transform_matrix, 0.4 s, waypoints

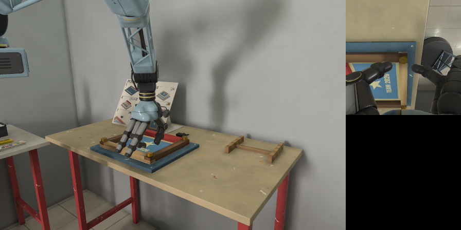R 535 -122 89, 0 1 -100, -95 -30 0, 45, tips 0 -39 164, 30 125 157, 0 29 160, -30 122 160. Camera 168 -948 433, 48 84 -25, 86 -50 -2
matrix: 0.304 -0.953 -0.001 0.535 -0.953 -0.304 0.008 -0.122 -0.007 -0.002 -1.000 0.089; gripper: 0.045; thumb: 0.000 -0.039 0.164; index: 0.030 0.125 0.157; middle: 0.000 0.029 0.160; ring: -0.030 0.122 0.160

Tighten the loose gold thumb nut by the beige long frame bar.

matrix: 0.742 -0.670 -0.004 0.536 -0.670 -0.742 0.007 -0.122 -0.007 -0.002 -1.000 0.090; gripper: 0.036; thumb: 0.000 -0.038 0.163; index: 0.030 0.124 0.158; middle: 0.000 0.022 0.159; ring: -0.030 0.124 0.158
